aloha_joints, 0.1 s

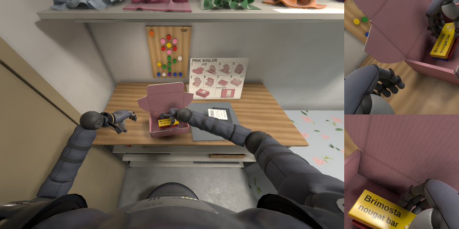R joints 47 22 -73 92 23 -60 67, 545 11 828, -3 20 -98, 99 16 0, 44, tips 15 17 124, 21 76 126, 4 77 125, -12 77 121, -27 74 109. L joints 3 34 -6 123 39 -75 1, 465 234 908, 6 -3 -100, -91 42 -7, 62, tips 15 -8 124, 21 -86 125, 4 -85 125, -13 -86 122, -27 -88 110. Torso joints 745. Base. Head 0 53. Camera 124 0 1449, 61 0 -79, 0 -100 0
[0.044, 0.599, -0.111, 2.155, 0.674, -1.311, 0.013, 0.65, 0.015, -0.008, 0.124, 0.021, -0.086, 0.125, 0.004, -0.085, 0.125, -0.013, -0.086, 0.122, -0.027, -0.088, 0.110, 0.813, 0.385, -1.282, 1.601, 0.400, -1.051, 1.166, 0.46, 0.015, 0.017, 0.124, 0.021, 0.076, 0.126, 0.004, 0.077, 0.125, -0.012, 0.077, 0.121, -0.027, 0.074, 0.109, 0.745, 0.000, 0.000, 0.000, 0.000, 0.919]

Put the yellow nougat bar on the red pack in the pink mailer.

[0.045, 0.599, -0.111, 2.153, 0.674, -1.311, 0.013, 0.65, 0.015, -0.008, 0.124, 0.021, -0.085, 0.125, 0.004, -0.085, 0.125, -0.013, -0.086, 0.122, -0.028, -0.088, 0.110, 0.811, 0.385, -1.283, 1.598, 0.402, -1.050, 1.167, 0.31, 0.015, 0.024, 0.124, 0.021, 0.072, 0.125, 0.004, 0.075, 0.125, -0.012, 0.076, 0.121, -0.027, 0.074, 0.109, 0.745, 0.000, 0.000, 0.000, 0.001, 0.919]
